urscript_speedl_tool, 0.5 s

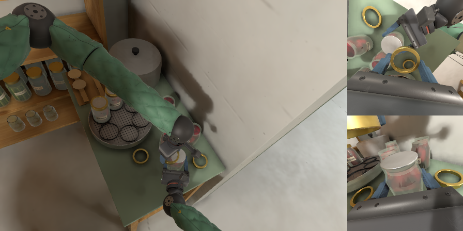R 161 929 373, 6 17 98, 100 0 -7, 77. L 119 815 341, -1 100 0, -74 0 -67, 71. Base. Camera 1811, 14 83 54, 99 -16 0

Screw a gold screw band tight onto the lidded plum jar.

speedl(in_tool([0.001, 0.000, -0.001, 0.00, 0.00, 0.00]), a=5) # right
rq_move(101) # right
speedl(in_tool([0.021, -0.081, 0.024, 0.00, 0.00, -0.17]), a=5) # left
rq_move(113) # left
set_base([0.000, 0.000, 0.000])
